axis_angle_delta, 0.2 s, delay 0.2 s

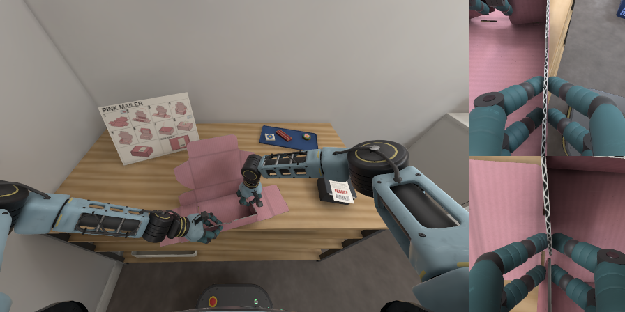R 461 -61 841, 0 0 -100, -32 95 0, 0, tips 19 -4 128, 19 10 129, -19 7 128, -19 -7 128. L 339 68 852, 20 -68 -71, -96 -28 0, 0, tips 19 6 130, 19 -8 131, -19 -8 130, -19 6 130. Base. Head 0 48. Camera 130 0 1487, 67 0 -74, 0 -100 0

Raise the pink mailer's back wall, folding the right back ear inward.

right position: 0.1 -0.1 -3.4; thumb: 0.0 0.4 -0.2; index: 0.0 -0.7 -0.3; middle: 0.0 -0.9 -0.4; ring: 0.0 0.9 -0.4
left position: 0.0 0.0 -0.1; rotation: -0.04 0.30 -0.95 0.4; gripper: 0.0; thumb: 0.0 -0.9 -0.4; index: 0.0 1.8 -0.9; middle: 0.0 1.4 -0.7; ring: 0.0 -1.5 -0.8
base: 0.0 0.0 0.0
